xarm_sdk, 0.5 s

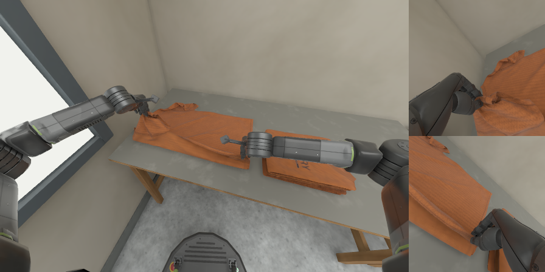R 463 -157 73, 0 0 -100, 97 -23 0, 0, tips 14 36 126, 20 50 125, 4 52 127, -12 47 121, -28 49 109. L 627 307 170, 24 5 -97, -95 -20 -24, 0, tips 15 -39 125, 22 -51 126, 4 -50 127, -12 -47 122, -27 -49 110. Base. Head 2 44. Camera 97 3 578, 69 2 -73, 4 -100 0
right.set_servo_cartesian([462.7, -156.9, 72.5, -179.8, 0.1, 76.6])
right.set_gripper_position(0)
right.move_thumb(14.1, 36.5, 125.7)
right.move_index(19.9, 50.0, 125.4)
right.move_middle(4.5, 52.0, 126.5)
right.move_ring(-12.3, 46.8, 121.3)
right.move_little(-27.6, 48.8, 109.1)
left.set_servo_cartesian([626.8, 307.2, 170.2, -166.0, 0.1, -78.3])
left.set_gripper_position(0)
left.move_thumb(15.0, -39.2, 124.8)
left.move_index(22.4, -50.6, 125.8)
left.move_middle(4.5, -49.9, 127.3)
left.move_ring(-12.4, -47.1, 121.6)
left.move_little(-27.1, -48.9, 109.6)
base.move(0.0, 0.0, 0.0)
head.move(2.0, 44.0)

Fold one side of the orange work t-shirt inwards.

right.set_servo_cartesian([484.1, -162.1, 66.3, -179.9, 0.1, 76.6])
right.move_thumb(18.5, 72.2, 109.6)
right.move_index(19.5, 33.0, 118.3)
right.move_middle(4.9, 40.9, 121.0)
right.move_ring(-12.5, 47.5, 121.1)
right.move_little(-27.6, 49.6, 109.0)
left.set_servo_cartesian([676.0, 294.9, 151.4, -163.1, 0.1, -73.5])
left.move_thumb(19.2, -70.8, 109.6)
left.move_index(18.9, -32.7, 117.4)
left.move_middle(5.3, -37.8, 120.9)
left.move_ring(-12.4, -47.0, 121.6)
left.move_little(-27.1, -49.3, 109.5)
base.move(-0.1, 0.1, 0.0)
head.move(1.8, 44.0)
